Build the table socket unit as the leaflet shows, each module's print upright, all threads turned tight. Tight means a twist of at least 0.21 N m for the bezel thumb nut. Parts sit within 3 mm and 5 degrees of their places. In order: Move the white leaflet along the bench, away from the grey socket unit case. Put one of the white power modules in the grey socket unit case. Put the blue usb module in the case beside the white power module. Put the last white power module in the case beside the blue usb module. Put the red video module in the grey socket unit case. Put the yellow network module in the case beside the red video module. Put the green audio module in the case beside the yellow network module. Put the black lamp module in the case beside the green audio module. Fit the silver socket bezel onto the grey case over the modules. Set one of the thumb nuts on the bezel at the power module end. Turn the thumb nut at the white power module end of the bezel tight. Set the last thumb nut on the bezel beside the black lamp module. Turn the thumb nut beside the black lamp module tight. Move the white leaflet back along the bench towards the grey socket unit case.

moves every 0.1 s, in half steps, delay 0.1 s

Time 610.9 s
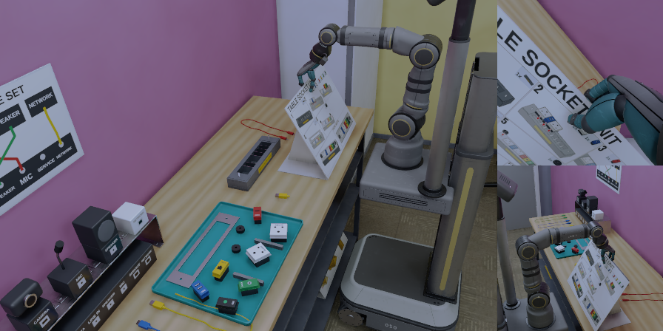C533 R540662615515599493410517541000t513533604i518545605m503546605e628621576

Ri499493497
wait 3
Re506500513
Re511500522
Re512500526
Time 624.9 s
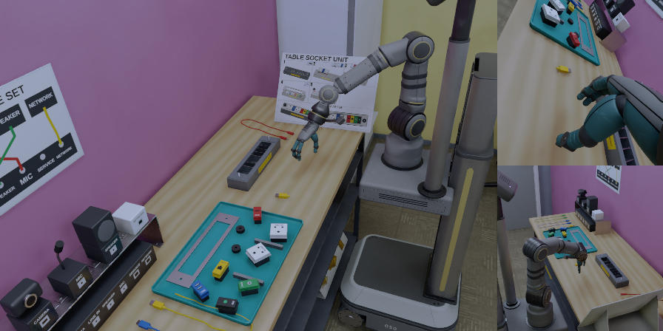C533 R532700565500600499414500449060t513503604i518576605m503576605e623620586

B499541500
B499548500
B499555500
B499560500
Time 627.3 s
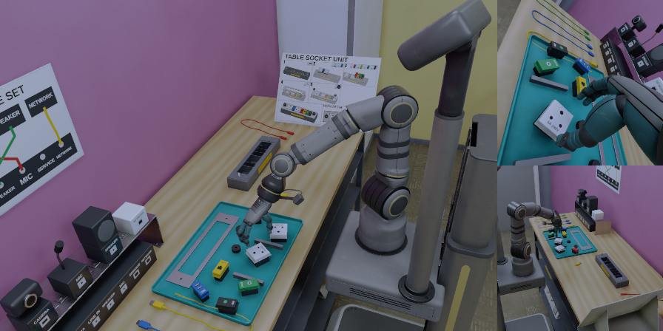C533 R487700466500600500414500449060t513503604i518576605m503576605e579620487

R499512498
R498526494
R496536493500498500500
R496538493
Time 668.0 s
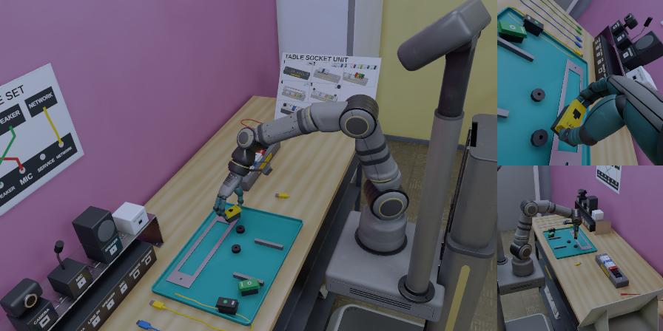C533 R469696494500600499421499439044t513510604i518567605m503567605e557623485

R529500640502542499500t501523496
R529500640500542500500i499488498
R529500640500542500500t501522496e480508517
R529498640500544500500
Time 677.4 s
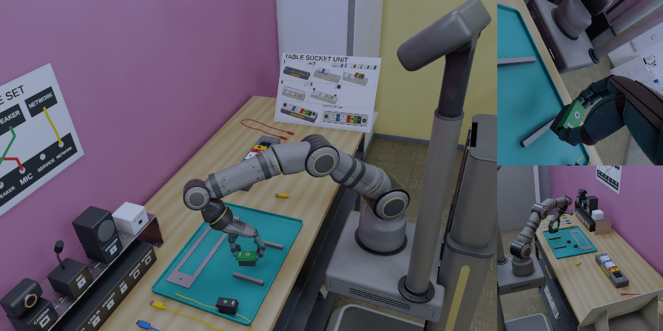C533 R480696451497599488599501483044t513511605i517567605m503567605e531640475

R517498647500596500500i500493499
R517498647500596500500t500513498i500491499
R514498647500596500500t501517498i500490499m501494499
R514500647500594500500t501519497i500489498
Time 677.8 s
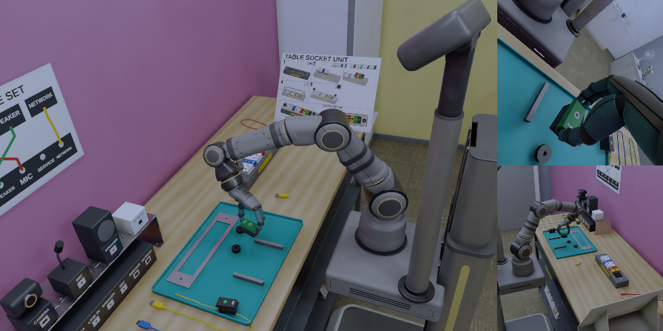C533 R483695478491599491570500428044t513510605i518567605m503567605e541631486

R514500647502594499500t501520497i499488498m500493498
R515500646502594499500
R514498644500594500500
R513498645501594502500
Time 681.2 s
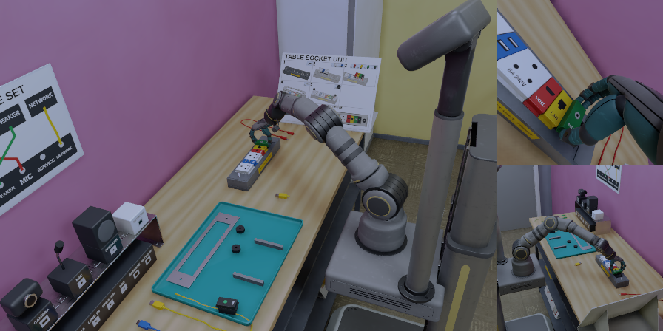C533 R493706601505599511409500542044t512510605i517566605m503567605e539643515

R500514500
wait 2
R500500500t501515498i500491499m500495499
R500498500t500505500i500497500m500498500
Rt500499500i500501500m500501500
R500494500t500499500i500501500m500501500
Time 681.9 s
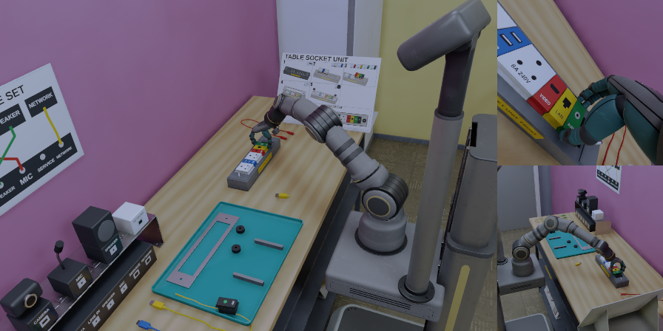C533 R493708601505599511409500542044t512510605i517567605m503567605e539644515

R499474496t500499500i500502500m500502500
R497452481t500498500i500502500m500502500
R489450438498498501500t500495500i500506500m500505500
R483464395t501495500i500507500m500506500
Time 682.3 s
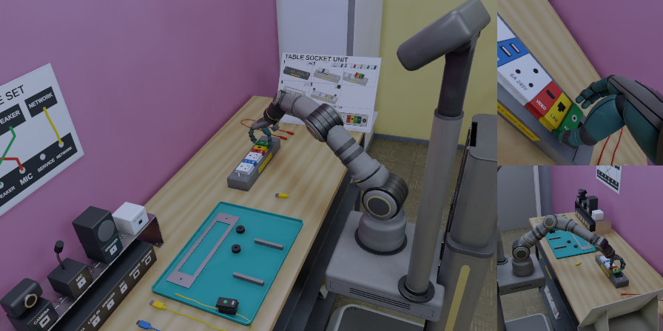C533 R492703599505599511409500542050t512507605i517569605m503570605e539642514

R480480367497496500500
R479492357497494500500
R479498357496494501500e551450419
R477500355496494501500
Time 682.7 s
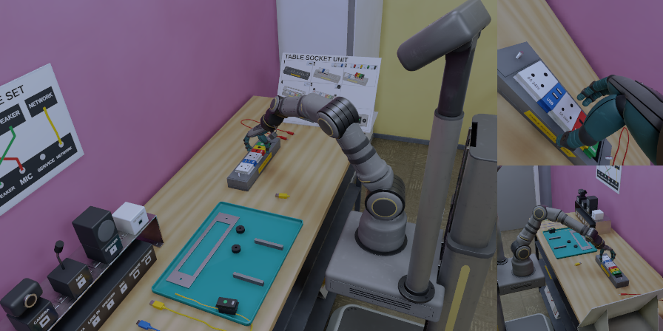C533 R489699575504599510408499540060t513503605i517576605m503575605e546630498

R479500357
R479500357497494500500
R478500362496494501500
R478500365
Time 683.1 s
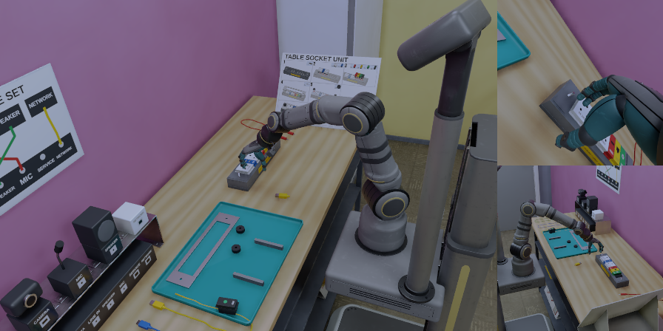C533 R485699548503600509407499537060t513503605i517576605m503575605e559623487

R479500372496496501500
R479498372497496500500
R479498372497494500500
R478498365497496500500
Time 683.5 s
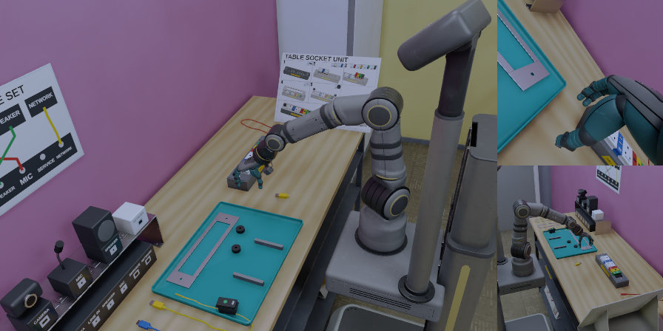C533 R481700526502600507406500535060t513503605i517576605m503575605e571621487

R480500361496496501500
R479500360496496501500
R477500358496496501500
R477498358496496501500
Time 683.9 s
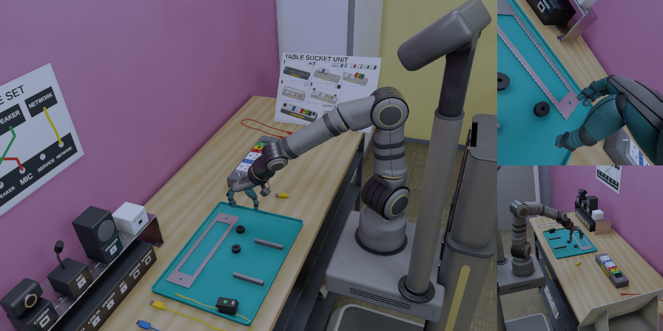C533 R477699500502600506405500532060t513503605i517576605m503575605e574620486

R479500357496496501500
R479500360496494501500
R479500360
R477500358496494501500
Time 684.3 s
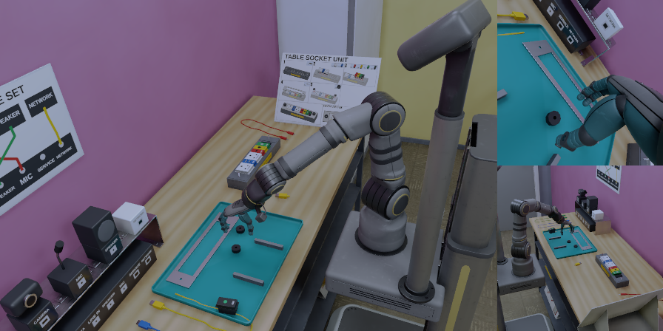C533 R473699469501600504404500528060t513503605i517576605m503575605e569621481

R479502357
R477502358496494501500e459518438
R479506360496494501500e458524430
R478512365e460530429
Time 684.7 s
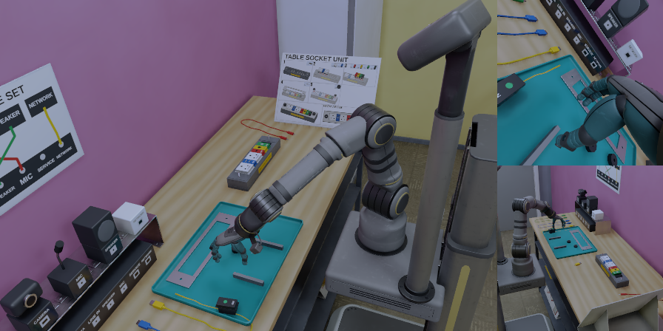C533 R469700446501600502403500526060t513503605i517576605m503575605e561623471

R485524394496496501500e464530441
R488530428
R494522466
hold
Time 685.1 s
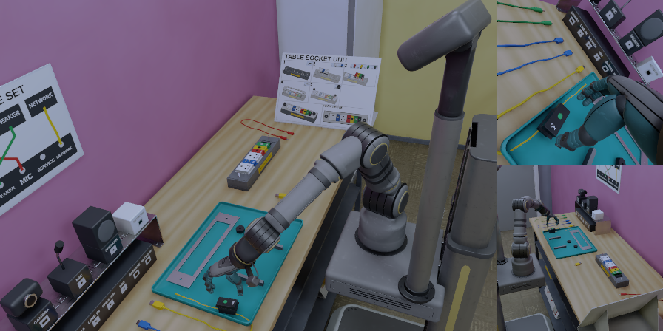C533 R466704424500600501403500523060t513503605i517576605m503575605e554628460

R500500500
hold
hold
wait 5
R500516503
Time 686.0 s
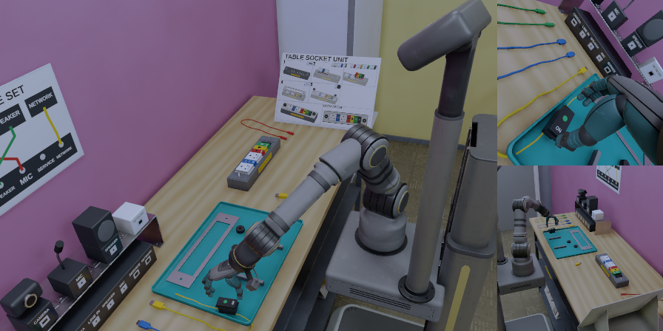C533 R466705422500600500403500523060t513503605i517576605m503575605e554629458

R501532502500502500500
R501540502
R500534500
R500520503
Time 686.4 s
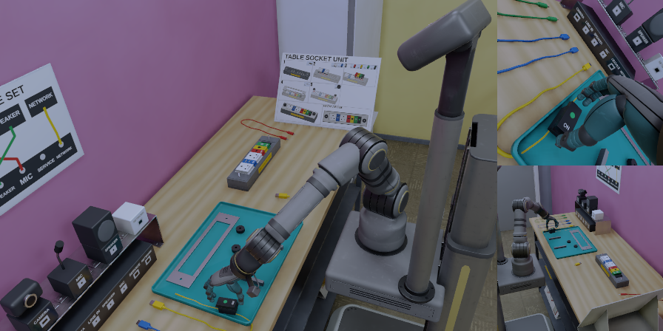C533 R466710422500600500403500524060t513503605i517576605m503575605e553630457

hold
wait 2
Rt500502500i500497500m501497500
Rt500508500i500492500m501495500
Rt500511500i500493500m500495500
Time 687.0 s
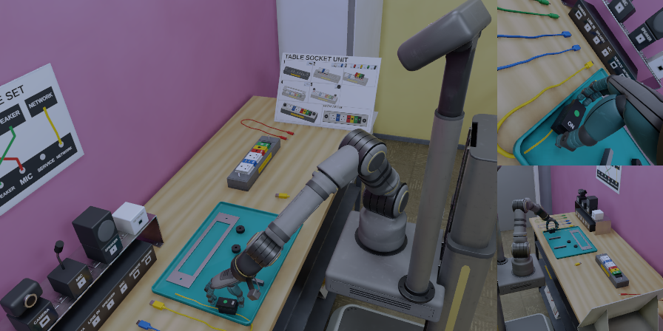C533 R466712422500600500403500524060t513503605i517576605m503575605e552631456

Rt500504500i500495500m500495500
Rt500504500i500495500m500495500
Rt500500499i500499500m500499500
Rt501512499i500493500m500498500
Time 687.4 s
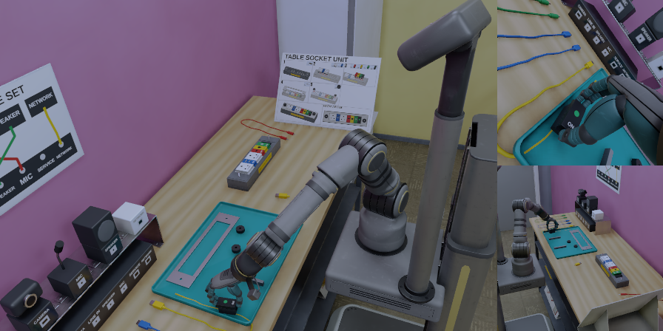C533 R466712422500600500403500524047t513509605i517569605m504569605e552631456

Rt502524496i500487498m500495499
R498494501t502531493i500481497m500491498
R498470501t502528493i500481496
R500442506t502528493i500480496m500489498
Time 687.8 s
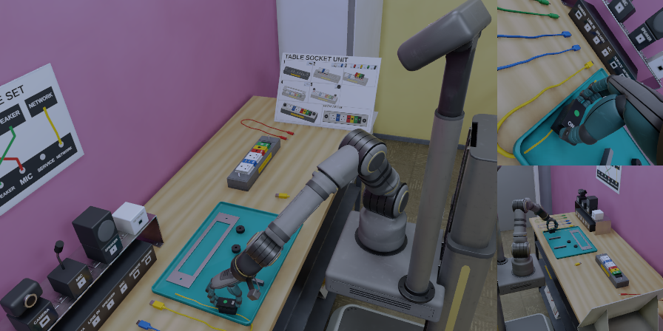C533 R466712422500600500403500524044t513512605i518568605m504569605e552631456

R503420537499502498500t502526494i499481497
R505416573t501523495i499484497m500490498
R508438613500504500500t501520496i499486498m500492498
R511468634500506500500t501517497i500488498m500493498
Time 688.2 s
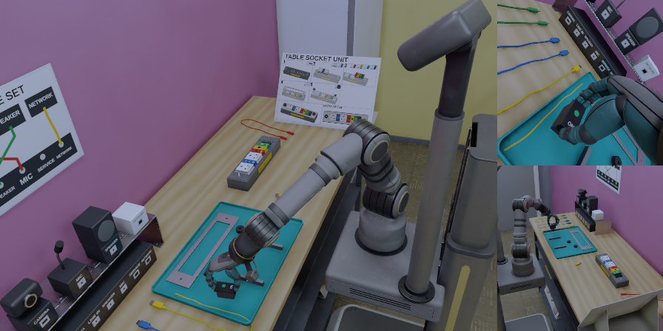C533 R466702426500600500403500524043t513512605i518567605m504568605e556627463

R511490647500506500500t500515498i500490499m500494499
R511498650500506500500t500514498i500491499m500495499
R511500650502506499500t500513498
R512500648502508499500t501516498i500490499
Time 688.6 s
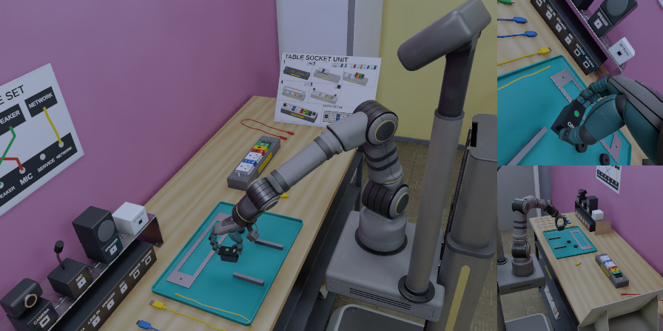C533 R468696450500600499404500527044t513511605i517567605m503568605e564622475

R512500648t501518497i500488498m500494499
R511498650500506500500t501520497i500487498m500493499
R511498650500506500500
R511498650500508500500
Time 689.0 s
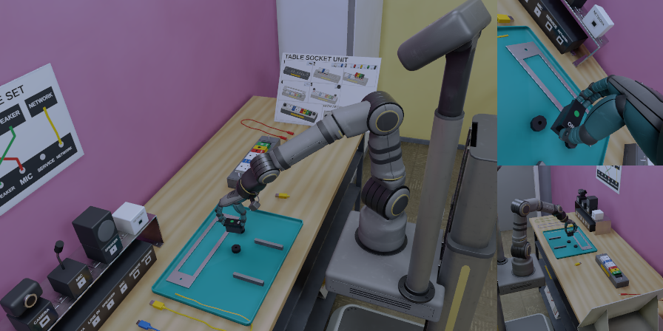C533 R470696478500600500405500531044t513511605i518567605m503568605e569621482

R511500650502506499500
R511500650502506499500
R511500650502506499500
R512500648500506500500
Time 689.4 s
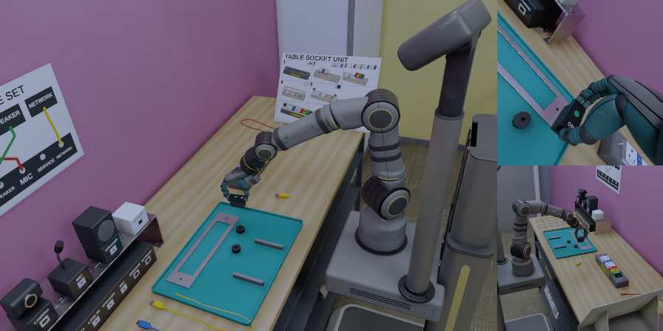C533 R472696510501600499407501536044t513511605i518567605m503568605e568621485

R512500648501506502500
R511500650501506502500
R510500648501506502500e430524526
R510502642500506500500
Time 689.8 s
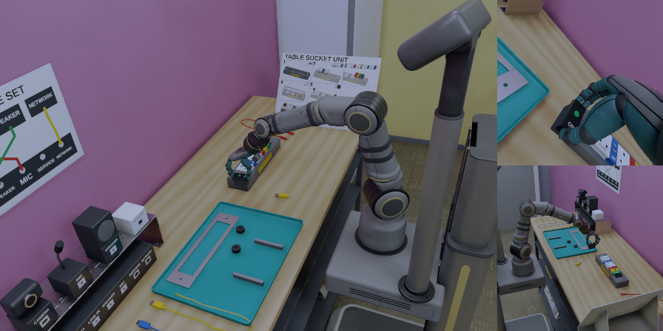C533 R474696534500600499408501539044t513511605i518567605m503568605e559623487

R509504620
R508508591
R503506553501502502500
hold
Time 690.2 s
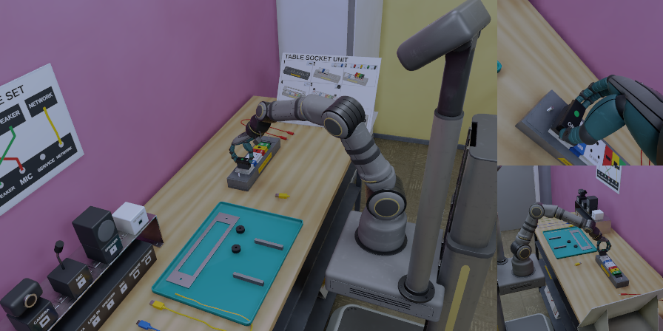C533 R476696561501600499409501542044t513511605i518567605m503568605e548628494

hold
hold
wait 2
Rt502519497i499488499
R502500499
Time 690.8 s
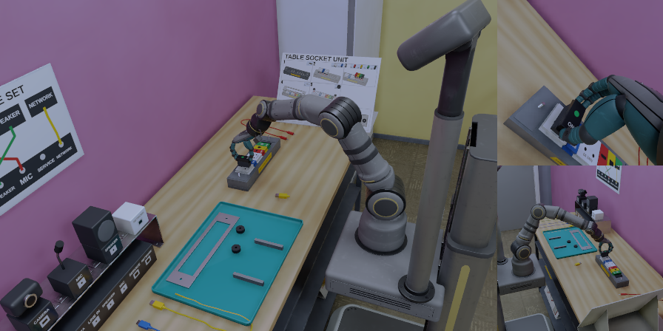C533 R476697563500600500410500543044t513511605i518567605m503568605e547629495

hold
hold
hold
B500499500
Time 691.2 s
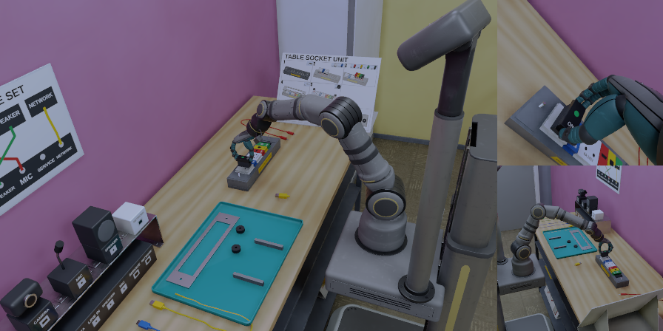C533 R476697563500600500410500543044t513511605i517567606m503568605e547629495

Rt500518497i500488498m501494499 B500492500
B500480501
R501500504 B501465501
B501453501
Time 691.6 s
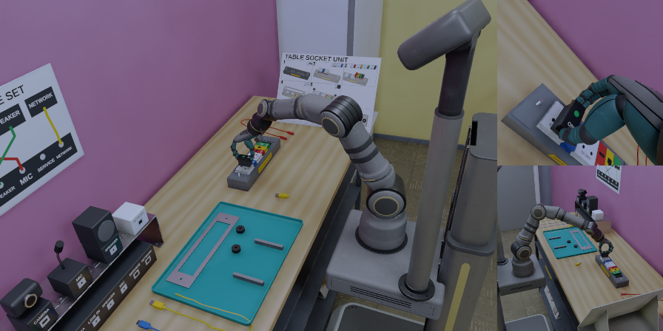C533 R477697566500600500410500543044t513511605i517567606m504568605e548629498

B501444501
B501440502
B501439502
B500443501
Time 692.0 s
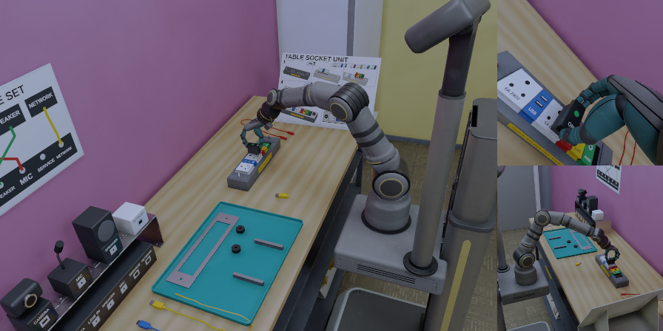C533 R485697583500600500409500542044t512511605i517567606m504568605e557629519

B500451501
B501462501
B501475501
B500489500
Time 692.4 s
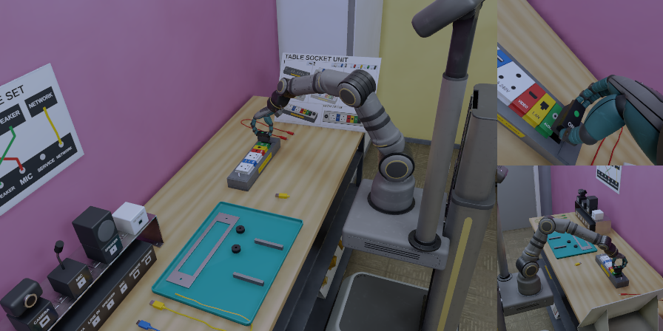C533 R495697604500600499409500542044t512511605i517567606m504568605e566629538

hold
hold
hold
hold
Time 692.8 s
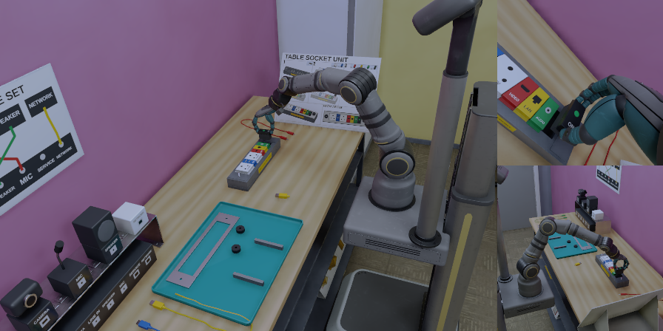C533 R496697608500600500409500542044t512511605i517567606m504568605e567629540

R500508500504500502500
R500516497507500502500
R500522497t502518497i500489498
R500526497503500500500
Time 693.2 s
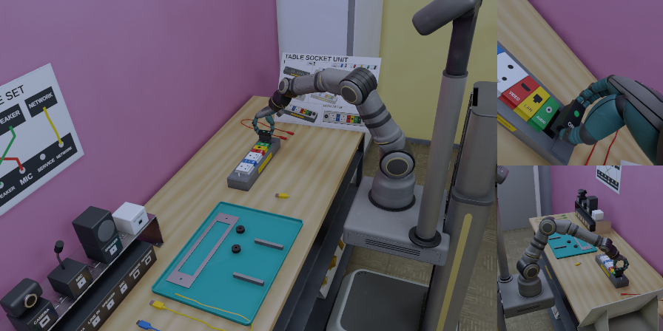C533 R496698608499600502409499542044t512511605i517567606m504568605e568628540

R500526500
R500526500
R501526502
R500526500
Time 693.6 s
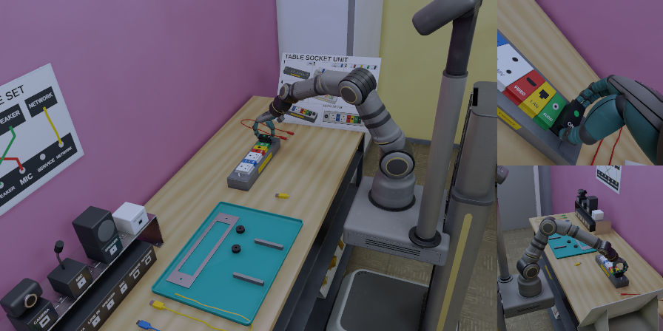C533 R496703608499600503409498542044t513511605i518567605m504568605e567629541

R501524502t502519496i500488498m499493498
R500520500
R500512500
hold
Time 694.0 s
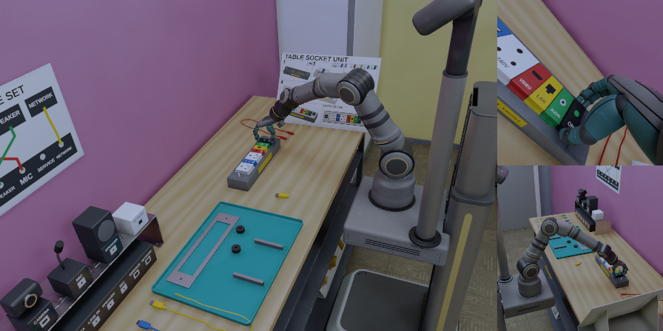C533 R496707608499600503409498542044t513511604i518567605m504568605e566630542

hold
Rt501514498i500490499m500495499
R500498503t500505500i500497500m500498500
Rt500499500i500501500m500501500
R500494500t500499500i500501500
R500474497500498500500t500499500i500502500m500502500
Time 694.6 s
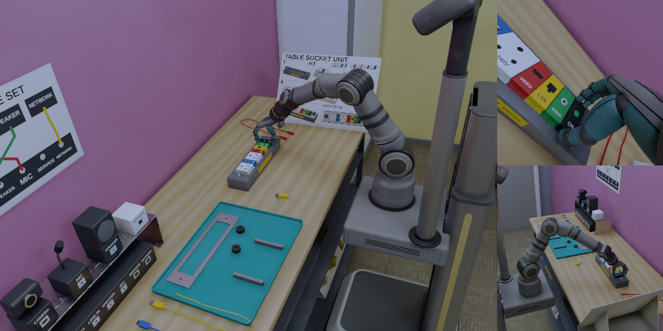C533 R496708608499600503409498542046t513510604i518568605m503568605e566630542

R495454488500494500500t500498500i500502500m500503500
R482452452500478500500t500494500i500506500m500506500
R466464411500460500500t500494500i500506500
R455480383497446500500i500504500
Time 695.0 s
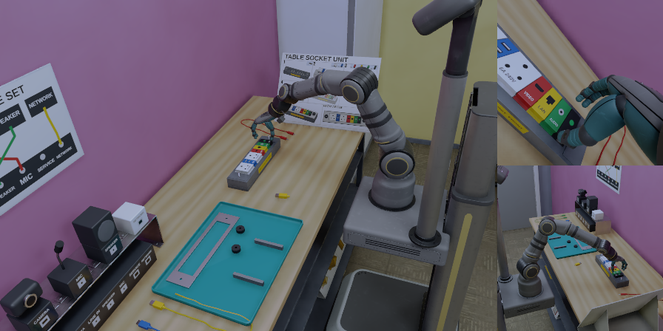C533 R494701602499600503406498534055t513506604i518573605m503573605e568628540

R453492374497442500500
R453498372497440500500
R452500370499440498500
R452500370499440498500
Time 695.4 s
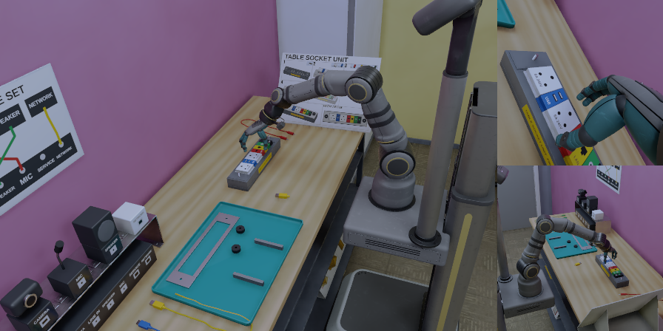C533 R485699578498600502400498497060t513503604i518575605m503575605e571626537

R450500371499440498500e476510484
R452500373499440498500t499500500e467514483
R453500372499440498500
R453500372497440500500
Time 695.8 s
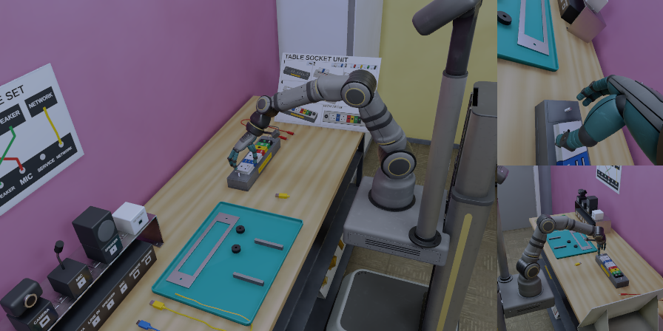C533 R476699554499600501409500459060t513503604i518575605m503575605e567628535

R453500372497440500500
R452500373499440498500
R452504373499442498500
R454520376499444498500
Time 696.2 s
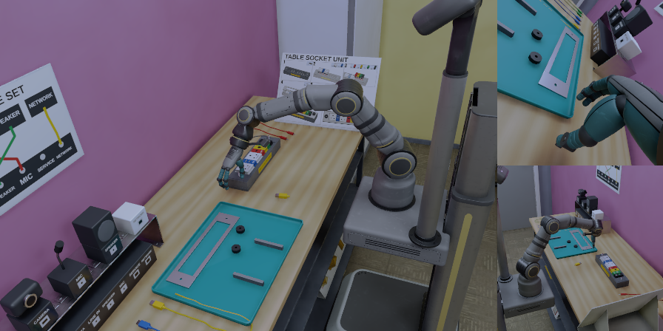C533 R468699532500600500428500430060t512503604i518575605m503575605e558633532

R459538388498450501500
R472554424498464501500
R486556462498482501500
R495538488500494500500
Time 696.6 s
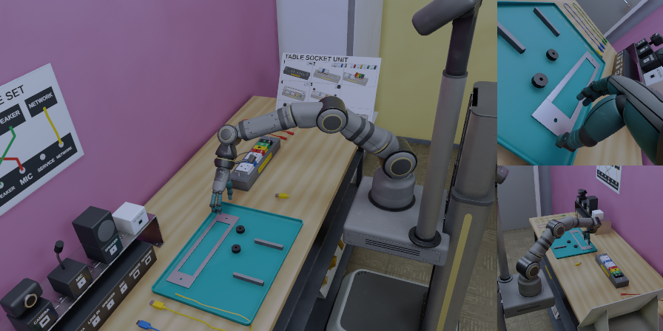C533 R461707510500600500456500410060t512503604i518575605m503575605e547644529

hold
R501502502
hold
hold
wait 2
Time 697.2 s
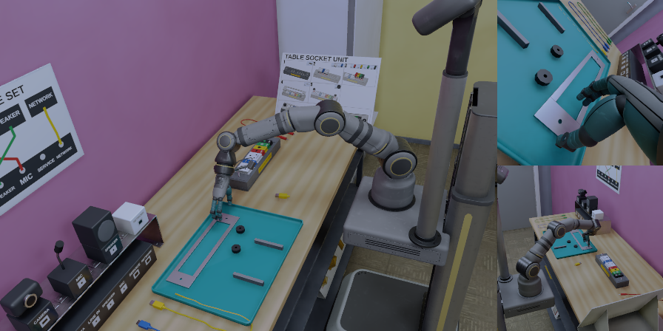C533 R460711510500600500457500410060t512503604i518575605m503575605e545646529

Ri499501500
Rt500497500i498504500m500491499
Rt500492500i497509500m501471485
Rt500489500i496511499m501465469
Rt501490499i497509498m502472464
Rm501488475
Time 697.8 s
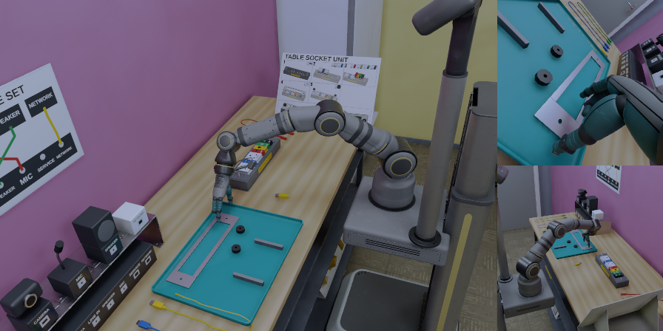C533 R460711510500600500457500410059t512493604i514586605m504543583e545646529

hold
Rm500499495
Rt500499500m500500496
R501502502t500505501i500495499
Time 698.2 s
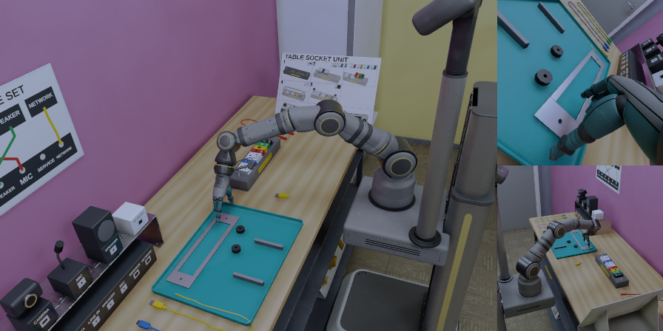C533 R460711510500600500457500410059t513490603i513586605m505536566e545646529

R504508505t500509499i500489492
R504514505498500501500t500512495i500488490
R503518503t500510493i500490487
R501520502t499509493i499497494e496506495
